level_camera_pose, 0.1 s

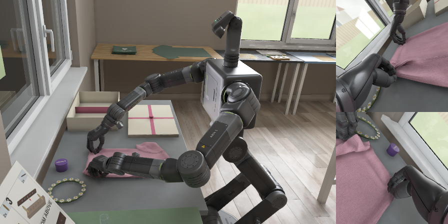R -320 796 1246, -5 100 -3, -86 -6 -51, 0, tips 16 41 123, 21 53 124, 4 54 125, -13 50 121, -28 52 110. L -253 783 1044, -23 94 24, 65 34 -68, 3, tips 15 -38 124, 21 -56 125, 4 -56 126, -13 -57 122, -27 -59 109. Base. Camera 812, 2 41 91, 100 -5 0
R420699562495600497414494449000t500500500i500500500m500500500r500500500l500500500 L437696511477594524565534432003t500500500i500500500m500500500r500500500l500500500 B500500500

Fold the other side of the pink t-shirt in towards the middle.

R420699562495600497414495449000t500499500r500499500l500499500 L434695514477594524565534432004t500501500m500500499
